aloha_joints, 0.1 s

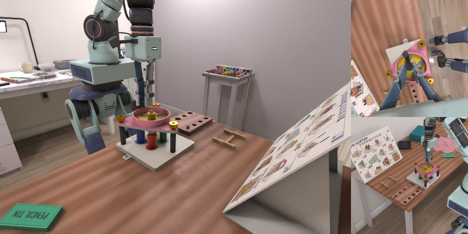R joints -26 34 -52 114 35 48 46, 450 -119 960, 1 -1 -100, -100 2 -1, 21. Torso joints 385. Base. Camera 895 -495 1153, -59 70 -40, 76 65 2
[-0.455, 0.586, -0.904, 1.998, 0.608, 0.842, 0.797, 0.15, 0.385, 0.000, 0.000, 0.000]

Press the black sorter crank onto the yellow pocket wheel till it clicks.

[-0.477, 0.592, -0.877, 2.015, 0.619, 0.821, 0.798, 0.00, 0.385, 0.000, 0.000, 0.000]
